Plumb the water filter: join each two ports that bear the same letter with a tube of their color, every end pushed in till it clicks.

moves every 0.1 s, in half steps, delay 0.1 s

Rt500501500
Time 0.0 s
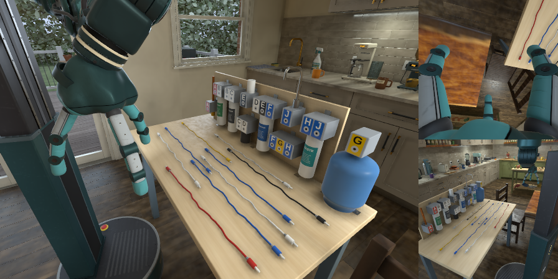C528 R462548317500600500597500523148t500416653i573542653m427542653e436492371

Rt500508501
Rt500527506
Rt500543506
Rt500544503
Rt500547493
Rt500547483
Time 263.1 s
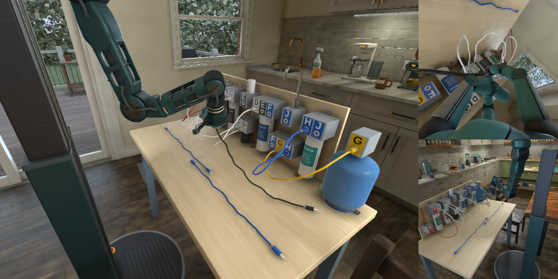C528 R502583446494556583481418554022t500529607i511506652m487508653e439556411

R497498582494534507500
R495498590494536509500
R497500590496536509500
R497500590497536510500
R497500590497538510500
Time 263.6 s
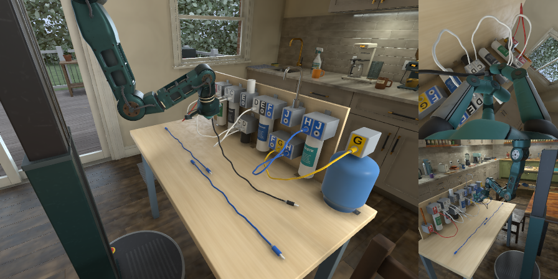C528 R502583469515560579505420560022t500529607i511506652m487508653e434557416

R497498592497538510500
R498498593499538510500
R499498591499536510500
R504498588499536512500
R513498578499536512500
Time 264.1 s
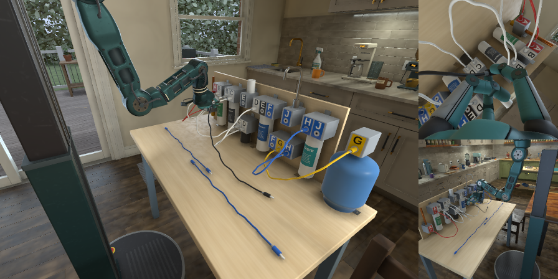C528 R502583492534564569532423555022t500529607i511506652m487508653e437555425

R523496564499538512500
R538492545499536512500
R555488527501536513500
R573486505500534515500
R587484485500532516500
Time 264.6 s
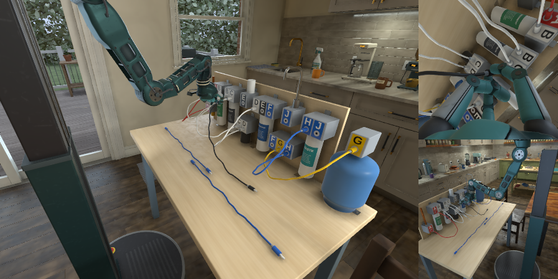C528 R513581502547569556556428542022t500529607i511506652m487508653e448549437

R588484473498528514500
R578486469499524510500
R561490473500516508500
R542490480500512506500
R523494490
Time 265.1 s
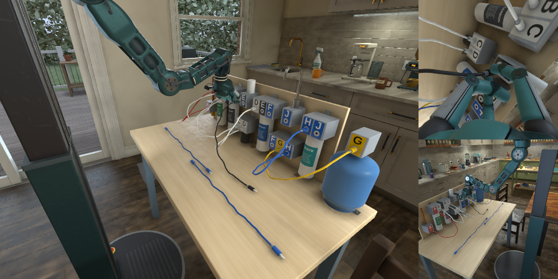C528 R532578496549574546569434530022t500529607i511506652m487508653e462541440

R509498496
hold
hold
hold
R498506506498504501500
R496512514497510503500
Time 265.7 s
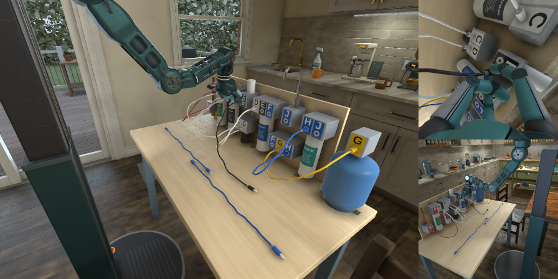C528 R533579496550574544571435529022t500529607i511506652m487508653e463540440

R496516522499512504500
R498518524499512504500
R499518520498510501500
R502512515498508501500
R506506510
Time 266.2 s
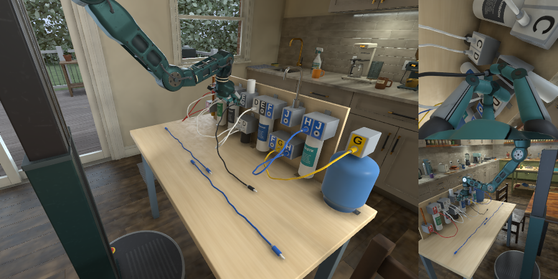C528 R532583500552576539574437523022t500529607i511506652m487508653e463539444

R509500506
R509500504
R511498505
R511500505
R509500504
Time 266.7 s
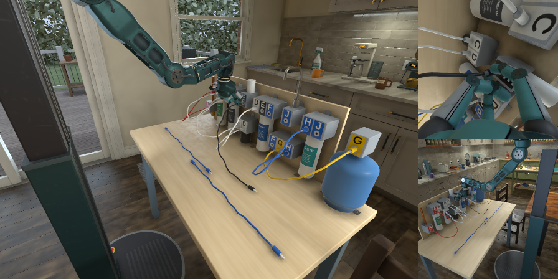C528 R535583502552576538575437523022t500529607i511506652m486508653e465536445

hold
R502498501
hold
hold
R509500506
